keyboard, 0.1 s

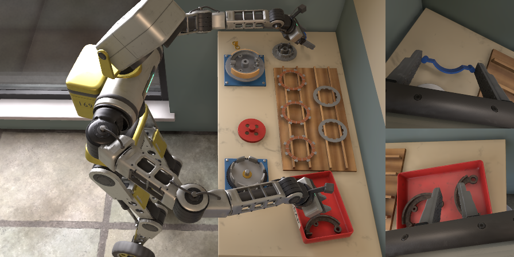R 383 1312 615, 65 74 15, 23 0 -97, 27. L 444 1349 1373, 72 68 17, 23 0 -97, 88. Base. Camera 1435, -2 82 57, 100 2 0

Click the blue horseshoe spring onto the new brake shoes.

L> a16 r9 s6 e1 j2 x10
